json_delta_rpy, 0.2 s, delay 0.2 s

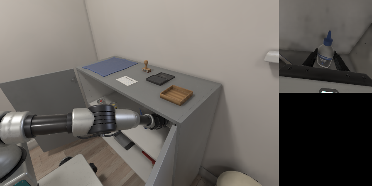R 859 -164 79, 88 -7 -47, -8 -100 -1, 63. Camera 199 -533 730, 57 65 -51, 72 -69 -7

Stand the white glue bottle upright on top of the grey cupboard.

{"arm": {"position": {"x": -14.5, "y": -1.6, "z": 5.4}, "rotation": {"roll": -0.1, "pitch": 0.0, "yaw": -1.1}, "grip": 0.46}}
